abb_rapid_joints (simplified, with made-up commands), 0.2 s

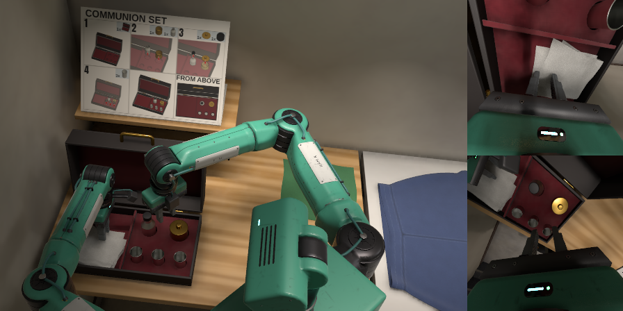R joints 90 26 -83 106 -89 96 -98, 528 -46 193, 0 1 -100, -3 -100 -1, 30. L joints 80 12 -91 61 83 -95 -88, 684 75 34, -15 16 -98, -65 72 22, 24. Torso joints 597. Base. Camera -153 401 1355, 47 -47 -75, -66 -75 6
T_ROB_R: MoveAbsJ [89.9,25.7,-82.9,105.7,-88.5,96.5,-98.0], v10, fine, tool0;
T_ROB_R: g_MoveTo 29.9;
T_ROB_L: MoveAbsJ [80.1,11.7,-90.8,61.3,83.5,-95.3,-87.7], v10, fine, tool0;
T_ROB_L: g_MoveTo 24.0;
Set_torso [597.2];
Set_base [0.0,0.0,0.0];

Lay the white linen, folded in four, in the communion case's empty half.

T_ROB_L: MoveAbsJ [79.5,11.8,-91.0,61.3,83.0,-95.0,-87.7], v40, fine, tool0;
